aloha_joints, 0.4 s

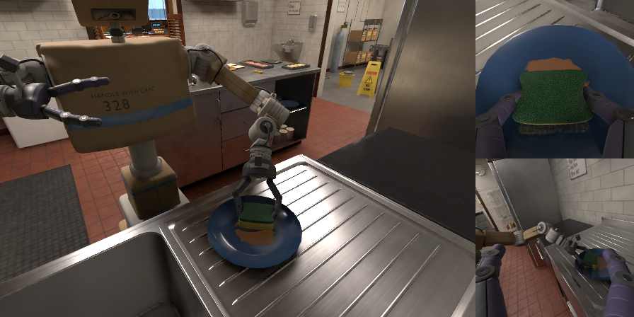R joints 57 82 -46 144 -12 11 -158, 323 -130 1215, 34 94 -7, 89 -35 -30, 126, tips 0 -74 146, 0 74 147. L joints 52 32 -48 91 -54 -27 160, 546 127 921, 54 -51 -67, -69 -73 0, 67, tips 0 41 146, 0 -42 147. Torso joints 505. Camera 895 -185 1369, -69 50 -51, 59 81 0
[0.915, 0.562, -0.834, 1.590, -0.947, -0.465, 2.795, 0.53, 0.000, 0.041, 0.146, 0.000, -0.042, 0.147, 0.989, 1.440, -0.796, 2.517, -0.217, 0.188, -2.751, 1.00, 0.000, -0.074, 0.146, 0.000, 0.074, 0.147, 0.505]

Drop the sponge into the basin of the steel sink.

[1.019, 0.399, -0.873, 1.294, -0.899, -0.428, 2.671, 0.42, 0.000, 0.037, 0.146, 0.000, -0.035, 0.147, 0.989, 1.439, -0.796, 2.518, -0.217, 0.187, -2.751, 1.00, 0.000, -0.074, 0.146, 0.000, 0.074, 0.147, 0.505]
